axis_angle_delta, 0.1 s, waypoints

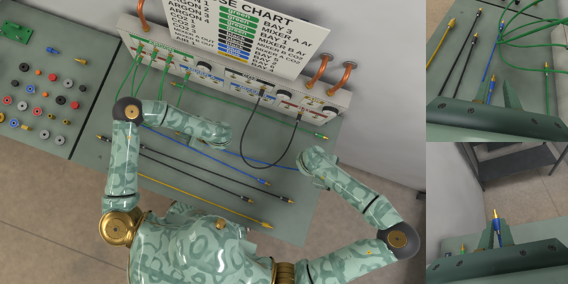R 445 -341 978, 1 -64 -77, -100 -1 0, 15. L 431 211 908, -1 64 -76, 100 1 -1, 28. Base. Camera 254 35 2072, 15 5 -99, 35 -94 0

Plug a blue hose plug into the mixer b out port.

right position: 0.0 0.0 0.0; rotation: 0.16 -0.10 0.98 0.4; gripper: 0.0
left position: 0.0 -0.1 -2.9; rotation: -0.72 -0.40 -0.57 0.3
base: 0.0 -0.1 0.0
